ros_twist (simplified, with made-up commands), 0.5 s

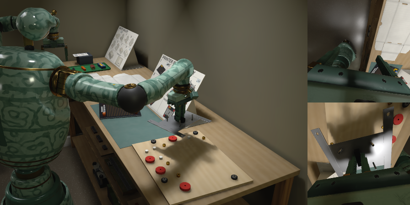R 342 -584 153, 1 0 -100, -97 23 -1, 13. L 463 286 238, 0 0 -100, 78 -62 0, 110. Base. Camera -659 -1074 720, 78 48 -41, 53 -85 1

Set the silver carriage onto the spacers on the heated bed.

right_twist: {linear: {x: 0.082, y: 0.215, z: 0.000}, angular: {x: -0.01, y: 0.00, z: 0.41}}
right_gripper: {position: 0.000}
left_twist: {linear: {x: 0.000, y: 0.000, z: 0.000}, angular: {x: 0.00, y: 0.00, z: 0.00}}
left_gripper: {position: 0.110}
cmd_vel: {linear: {x: 0.000, y: 0.000}, angular: {z: 0.000}}
